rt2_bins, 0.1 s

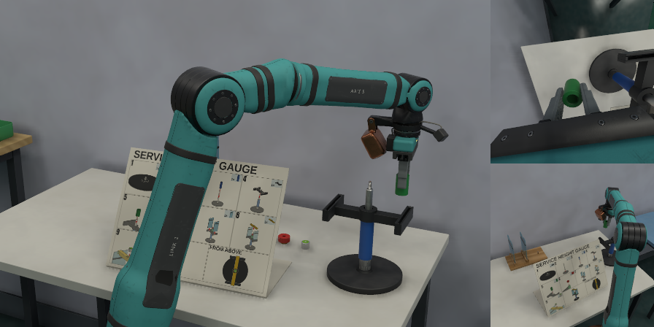R 676 -427 201, 0 0 -100, -100 -6 0, 31. Camera -1015 -723 840, 87 37 -34, 39 -92 0

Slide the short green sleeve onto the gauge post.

0 114 132 141 128 128 128 255
